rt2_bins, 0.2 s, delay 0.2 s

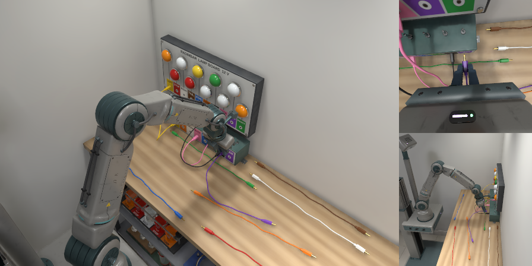R 625 19 99, 34 0 -94, 1 -100 0, 12. Base. Camera -47 -486 960, 54 50 -68, 69 -72 1

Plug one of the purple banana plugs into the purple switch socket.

0 128 128 118 128 128 128 254 128 128 128
